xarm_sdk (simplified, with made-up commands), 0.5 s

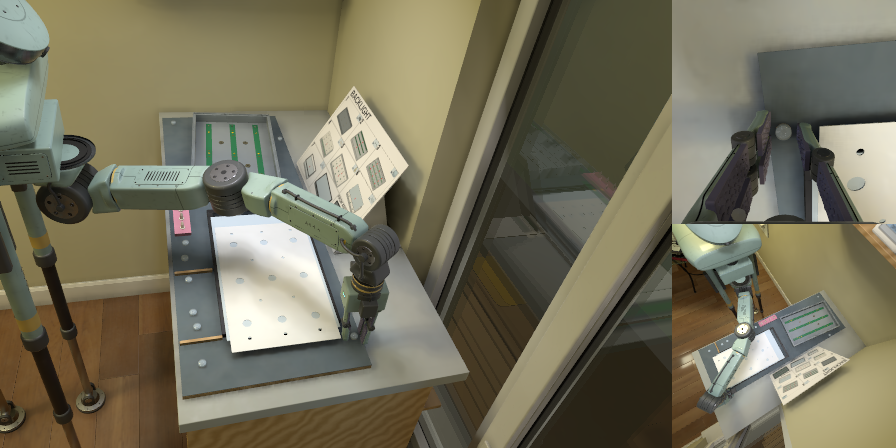R 776 -417 30, 0 0 -100, -99 13 0, 26. Base. Camera 396 -1060 913, 32 71 -63, 94 -31 13
arm.set_servo_cartesian([776.1, -417.2, 30.3, 179.9, 0.0, -97.3])
arm.set_gripper_position(185)
base.move(0.0, 0.0, 0.0)

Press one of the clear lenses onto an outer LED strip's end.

arm.set_servo_cartesian([776.1, -416.9, 30.3, 179.9, 0.0, -97.3])
arm.set_gripper_position(50)
base.move(-0.2, 0.1, 0.0)
